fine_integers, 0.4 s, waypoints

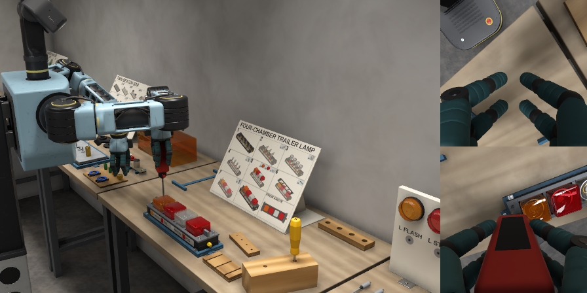R 420 14 1061, 0 -1 -100, -20 -98 1, 34, tips 18 -26 130, 19 25 130, -19 26 131, -19 -25 130. L 331 205 971, 0 0 -100, 52 85 0, 13, tips 18 14 131, 19 -15 131, -19 -14 131, -19 15 131. Base. Camera -158 -1502 1666, 44 83 -33, 88 -47 -1
41954,1397,106113,31118,-3217,34,3413,1810,-2574,12985,1857,2460,13011,-1857,2599,13053,-1857,-2462,13009,33132,20540,97147,-8481,-30248,-3,1296,1840,1441,13138,1857,-1474,13135,-1857,-1433,13085,-1857,1466,13091,0,0,0

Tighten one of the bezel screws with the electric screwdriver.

41992,1343,105547,31080,-3171,8,1963,1787,823,11456,1957,-2339,9685,-1757,-2431,9455,-1757,2385,9637,33175,20546,97127,-8439,-30128,-132,1291,1839,1510,13146,1857,-1465,13139,-1857,-1443,13081,-1857,1397,13093,15,-34,-2
